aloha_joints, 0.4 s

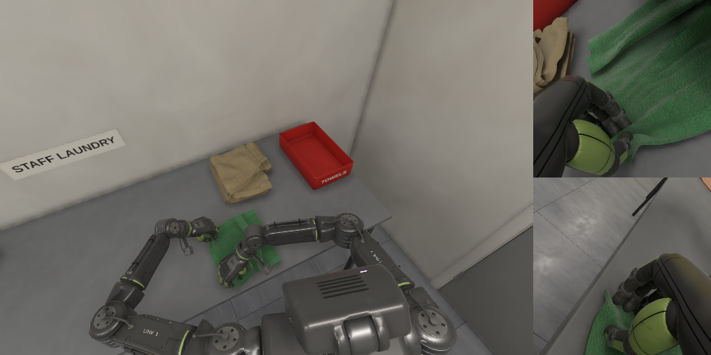R joints 78 -10 -91 81 97 -56 -32, 293 239 17, 0 1 -100, -46 89 1, 23, tips 15 27 124, 21 65 125, 4 65 125, -13 63 122, -28 65 109. L joints 61 73 -68 95 109 -55 -48, 467 339 14, 3 -2 -100, -53 85 -3, 1, tips 17 -45 119, 20 -61 123, 4 -61 123, -13 -63 122, -28 -65 109. Torso joints 327. Base. Camera -38 117 973, 64 -2 -77, -9 -100 -4
[1.060, 1.280, -1.184, 1.650, 1.895, -0.968, -0.842, 0.01, 0.017, -0.045, 0.119, 0.020, -0.061, 0.123, 0.004, -0.061, 0.123, -0.013, -0.063, 0.122, -0.028, -0.065, 0.109, 1.357, -0.178, -1.586, 1.413, 1.688, -0.982, -0.562, 0.24, 0.015, 0.027, 0.124, 0.021, 0.065, 0.125, 0.004, 0.065, 0.125, -0.013, 0.063, 0.122, -0.028, 0.065, 0.109, 0.327, 0.000, 0.000, 0.000]

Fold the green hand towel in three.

[1.060, 1.264, -1.187, 1.645, 1.883, -0.965, -0.833, 0.00, 0.018, -0.059, 0.113, 0.020, -0.047, 0.119, 0.004, -0.054, 0.122, -0.013, -0.058, 0.122, -0.028, -0.060, 0.109, 1.350, -0.162, -1.589, 1.422, 1.686, -0.982, -0.570, 0.13, 0.015, 0.032, 0.125, 0.021, 0.059, 0.126, 0.004, 0.057, 0.125, -0.013, 0.055, 0.122, -0.028, 0.057, 0.109, 0.327, 0.000, 0.000, 0.000]
